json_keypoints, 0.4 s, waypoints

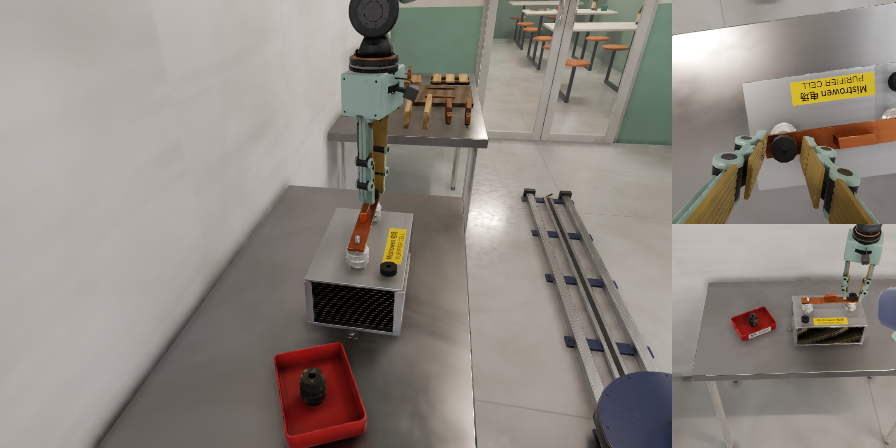R 896 86 199, 0 0 -100, 27 96 0, 43. Camera 771 916 599, 21 -84 -51, -97 -22 -3
{"arm": {"points": [896.3, 86.4, 318.6, 888.0, 55.9, 198.6, 904.8, 116.7, 198.6]}}

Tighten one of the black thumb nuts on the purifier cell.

{"arm": {"points": [896.4, 86.5, 318.6, 883.9, 71.4, 198.6, 909.0, 101.3, 198.6]}}
